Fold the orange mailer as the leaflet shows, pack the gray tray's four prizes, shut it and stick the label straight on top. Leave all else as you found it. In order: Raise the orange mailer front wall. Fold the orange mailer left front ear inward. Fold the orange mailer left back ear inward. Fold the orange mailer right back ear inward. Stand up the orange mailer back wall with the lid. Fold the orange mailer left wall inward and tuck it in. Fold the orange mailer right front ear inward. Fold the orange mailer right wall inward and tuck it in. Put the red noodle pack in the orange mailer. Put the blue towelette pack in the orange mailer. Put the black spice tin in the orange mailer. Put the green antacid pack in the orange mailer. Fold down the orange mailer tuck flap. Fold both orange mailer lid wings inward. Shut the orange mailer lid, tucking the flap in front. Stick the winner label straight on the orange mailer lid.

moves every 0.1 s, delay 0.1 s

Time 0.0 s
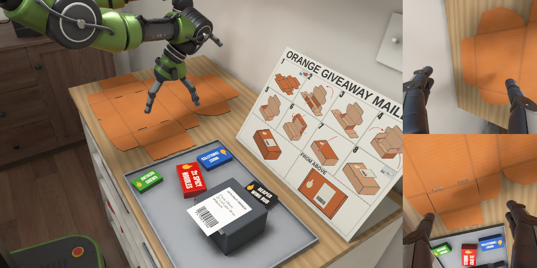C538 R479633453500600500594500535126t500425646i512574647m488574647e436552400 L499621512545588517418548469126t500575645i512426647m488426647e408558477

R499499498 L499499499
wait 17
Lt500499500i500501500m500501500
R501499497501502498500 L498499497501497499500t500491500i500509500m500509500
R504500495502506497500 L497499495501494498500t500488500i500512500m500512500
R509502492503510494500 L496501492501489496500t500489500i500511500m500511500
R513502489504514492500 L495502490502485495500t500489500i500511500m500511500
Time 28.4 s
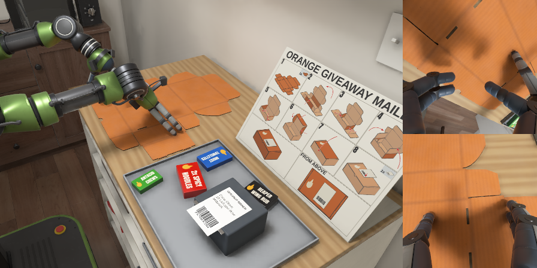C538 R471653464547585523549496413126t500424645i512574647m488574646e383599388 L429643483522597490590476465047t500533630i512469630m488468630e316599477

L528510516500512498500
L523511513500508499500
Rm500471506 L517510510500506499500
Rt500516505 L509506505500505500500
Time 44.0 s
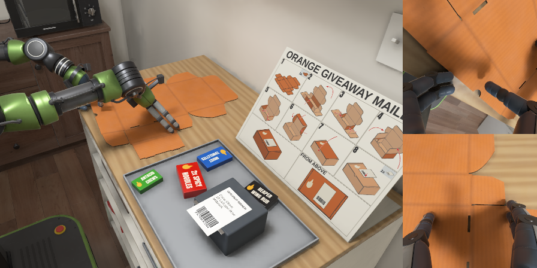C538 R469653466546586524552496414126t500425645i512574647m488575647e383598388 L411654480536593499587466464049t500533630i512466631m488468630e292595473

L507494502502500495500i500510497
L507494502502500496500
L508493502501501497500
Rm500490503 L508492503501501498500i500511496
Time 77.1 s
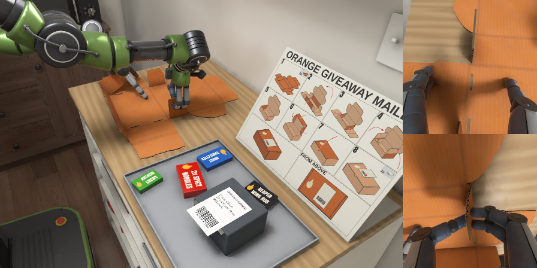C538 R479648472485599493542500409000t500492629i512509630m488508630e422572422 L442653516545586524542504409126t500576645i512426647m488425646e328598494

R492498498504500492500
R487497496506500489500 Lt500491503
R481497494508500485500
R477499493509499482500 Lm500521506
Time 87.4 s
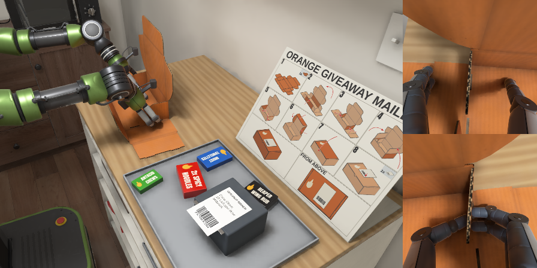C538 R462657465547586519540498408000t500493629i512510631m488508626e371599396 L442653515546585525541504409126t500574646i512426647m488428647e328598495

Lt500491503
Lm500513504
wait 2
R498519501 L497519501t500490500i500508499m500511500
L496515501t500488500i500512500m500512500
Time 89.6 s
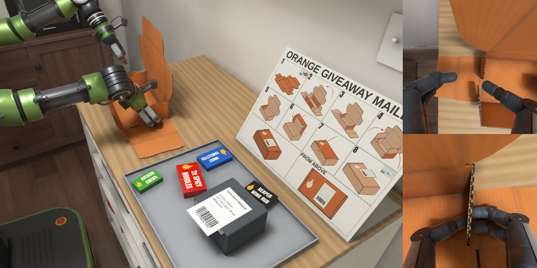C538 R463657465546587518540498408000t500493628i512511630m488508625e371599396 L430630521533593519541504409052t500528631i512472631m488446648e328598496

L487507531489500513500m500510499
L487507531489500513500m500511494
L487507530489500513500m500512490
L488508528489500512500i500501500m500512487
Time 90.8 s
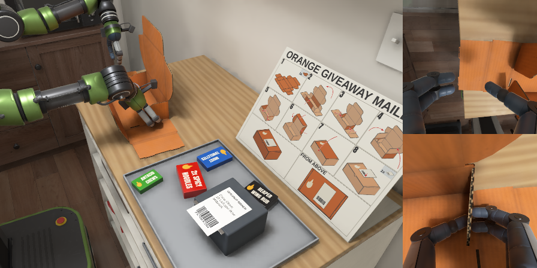C538 R463657466546587518540498408000t500493628i512511630m488508625e371599396 L420642541503600492542491409047t500533629i512469630m488468631e342594510

L501523501
L501521501
L501517501
L502513500
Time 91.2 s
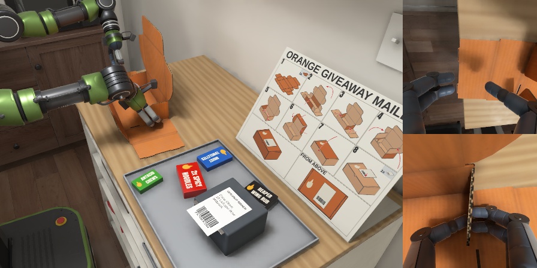C538 R463657466546587518540498408000t500493628i512511630m488508625e371599396 L420650541503600492542491409048t500533629i512468630m488468631e342594510

hold
hold
L501502501
hold
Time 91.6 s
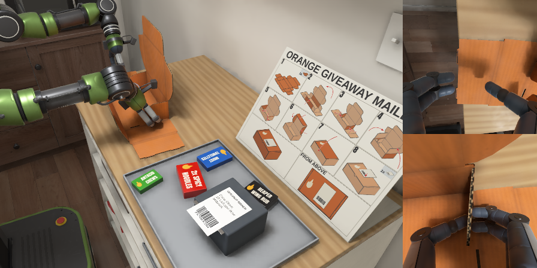C538 R463657466546587518540498408000t500493628i512511630m488508625e371599396 L420653541503600492541491409048t500533629i512468630m488468631e342594510

hold
L501501500
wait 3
L501504501
L500507502
L500510502
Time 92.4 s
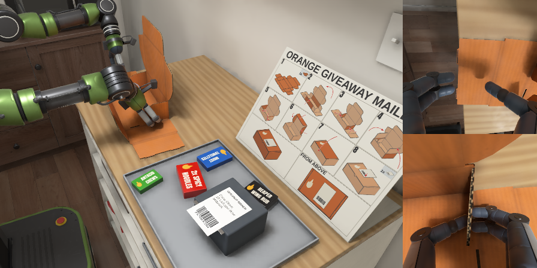C538 R463657466546587518540498408000t500493628i512511630m488508625e371599396 L420654541503600492541491409048t500533629i512468630m488468631e342594510

L500511502
L501511501
L502509499
L503505498
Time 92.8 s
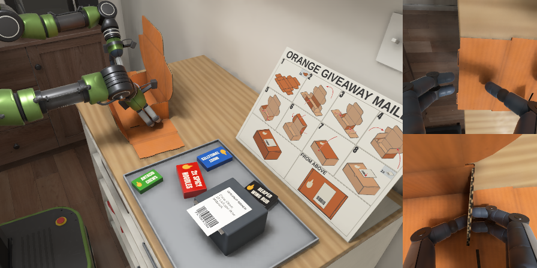C538 R463657466546587518540498408000t500493628i512511630m488508625e371599396 L419657541503600492542491409048t500533629i512468630m488468631e342594510

L503503496
L504502494
L504502493
L504502494
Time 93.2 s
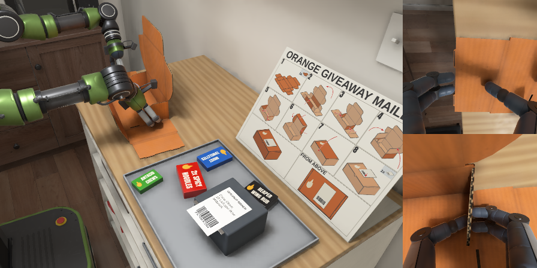C538 R463657466546587518540498408000t500493628i512511630m488508625e371599396 L420658540503600492542491409048t500533629i512468630m488468631e342594510

L503502495t500501501
hold
L503502497i500503500m500503499
Lm500504499
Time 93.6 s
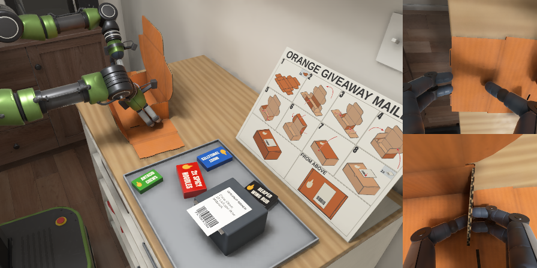C538 R463657466546587518540498408000t500493628i512511630m488508625e371599396 L421658539503600492542492409051t500533629i512465631m488465631e342594509

Li500505500
Lm500505499
Li500506500m500506499
hold
Li500507499m500507499
hold
L503502497i500508499m500508499
L503502496499500500500
L503501496498500500500
L503500496496500499500i500509499m500508499
L503499496494500497500m500509498
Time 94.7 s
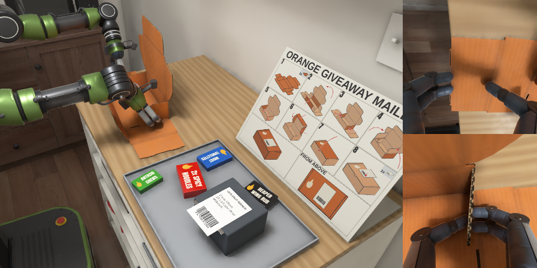C538 R463657466546587518540498408000t500493628i512511630m488508625e371599396 L421657538504600492542491410051t500534630i512466631m488466631e342594509

L503498496492500496500i500510498
L503497496491501496500m500510498
L503496496491501496500m500511497
L503495496492501497500i500511497
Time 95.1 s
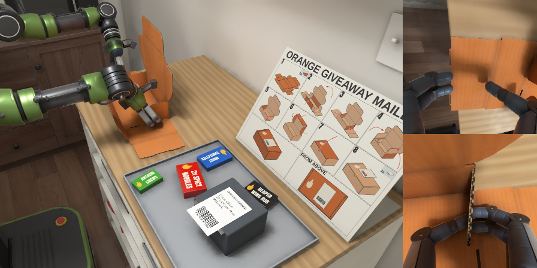C538 R463657466546587518540498408000t500493628i512511630m488509625e371599396 L421656538508598482541480411051t500534630i512465631m488465631e342593511

L504495495493500497500i500512497
L504495494495500498500m500512497
L504495494i500512497m500512497
L504495493i500513496m500513496
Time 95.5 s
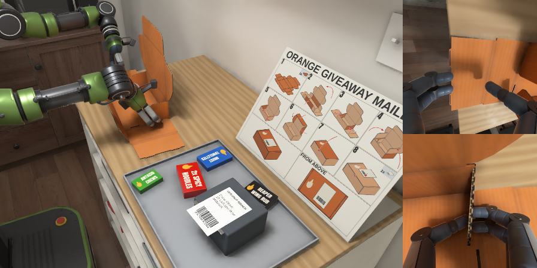C538 R463657466546587518540498408000t500493628i512511630m488509625e371599396 L421654538511597477541474412051t500534630i512466631m488466631e343593512

L505494492498501500500
L505493491i500513496m500513496
L506491490
L506490488i500513497m500513497
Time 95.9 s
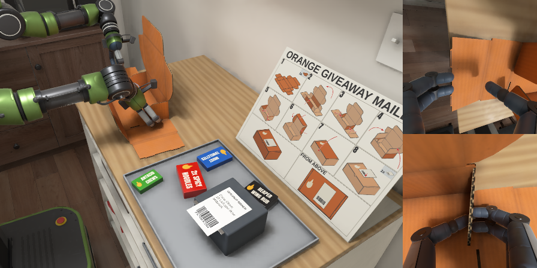C538 R463657466546587518540498408000t500493628i512511630m488509625e371599396 L421651538511596476540474412050t500534630i512467630m488467630e342593512

L508487486
L508486484500500500500
L508488484i500510500m500510499
L506491488498501500500
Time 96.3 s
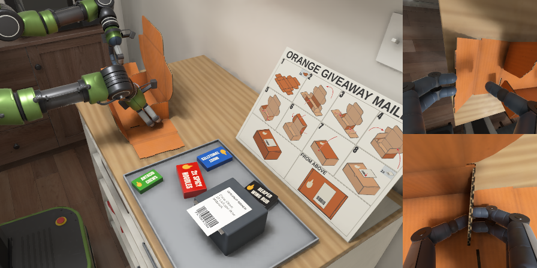C538 R463657466546587518540498408000t500493628i512511630m488509625e371599396 L422645535511597477541474412044t500534630i512473627m488473627e342593511

L502496498495501499500i500504502m500504502
L497500509493500498500i500500503m500500503
L493507518493500497500i500497503m500497503
L491513522494500497500i500495503m500495502
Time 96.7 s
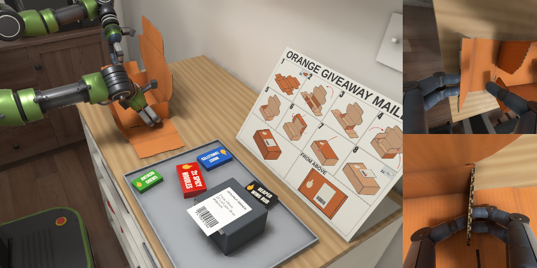C538 R463657466546587518540498408000t500493628i512511630m488508625e371599396 L423643535512595472540470413040t500534630i512477629m488477629e342593511

L492520518i500495502m500494502
L495524513499500500500i500494501m500494501
L499525507501500501500i500495500m500495500
L501523502i500496499
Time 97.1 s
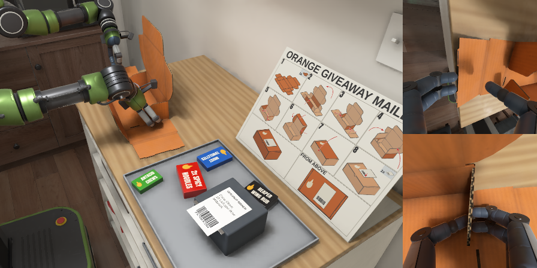C538 R463657466546587518540498408000t500493628i512511630m488508625e371599396 L420650541514594468539465415046t500534630i512471632m488471631e343592515

L503517496
L505511491
L508506486
L510503482
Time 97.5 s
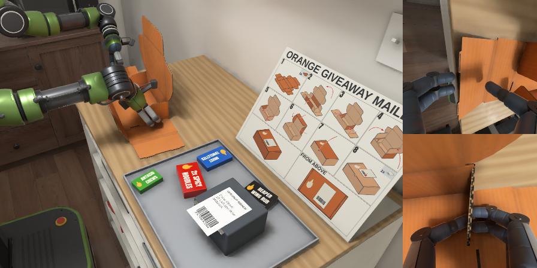C538 R463657466546587518540498408000t500493628i512511630m488508625e371599396 L420655539514594469539466414049t500534630i512468631m488468631e344592516

L511501480
L511500479
L511498480500500499500
L510495481501499498500
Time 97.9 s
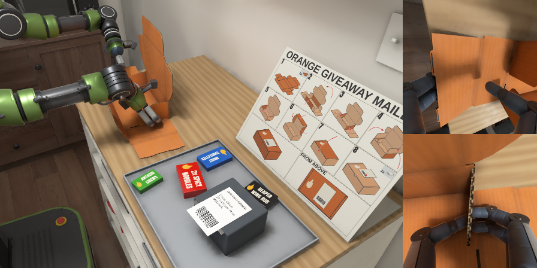C538 R463657466546587518540498408000t500493628i512511630m488508625e371599396 L424655531514594469539466414049t500534630i512468631m488468631e343593512

L509491484502499497500
L507488486502499496500
L507484487503499495500
L506482487504500495500t500504506i500497506m500497506
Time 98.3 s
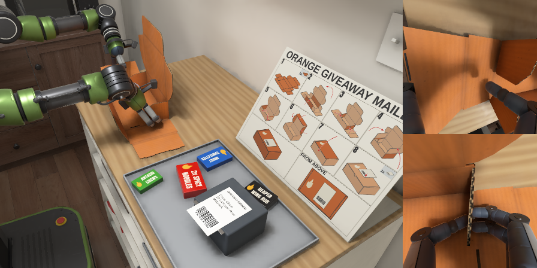C538 R463657466546587518540498408000t500493628i512511630m488508625e371599396 L426652527517594472539467414051t500534630i512466631m488466631e341594509

L505482488505500495500t500510514i500490516m500489516
L504484489505501496500i500491516m500490516
L503486490506502497500i500495511m500494511
L503488491506503497500t500502503i500501504m500499505
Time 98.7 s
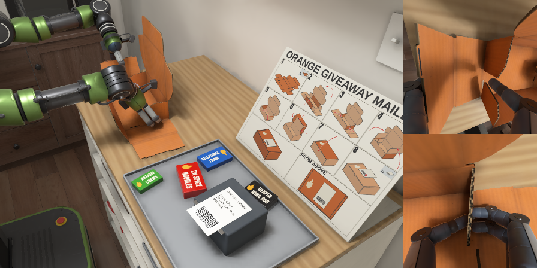C538 R463657466546587518540498408000t500493628i512511630m488508625e371599396 L428645523523595477537470412072t500543643i512454646m488454646e337596505

L502489490506503497500m500502502
L502489490506503497500i500505499m500503500
L502490491505503498500i500507499m500504499
L503491491505503498500i500507498m500504498
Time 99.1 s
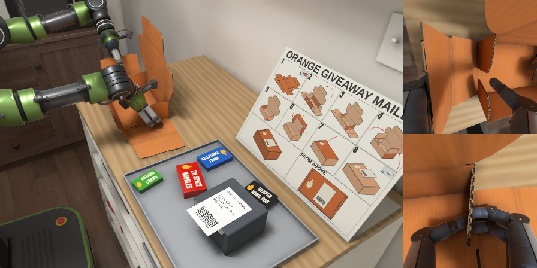C538 R463657466546587518540498408000t500493628i512511630m488508625e371599396 L428640519526595484532476408074t500544644i512453648m488454649e334597501

L502493493504502499500i500508498m500504498
L502495494503501499500i500507498m500503498
Li500506498m500501498
hold
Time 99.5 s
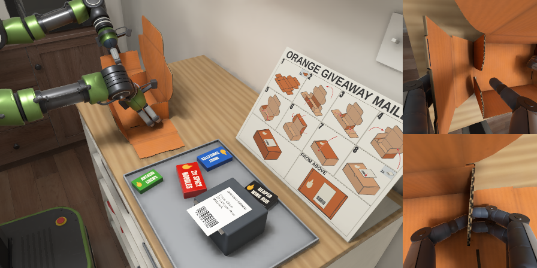C538 R463657466546587518540498408000t500493628i512511630m488508625e371599396 L428638517527595488530480407070t500544644i512457646m488458647e333597500

Lm500499499
hold
Lm500499500
Lt500504501i500499501m500495501
L501501499501501500500t500512501i500488502m500487501
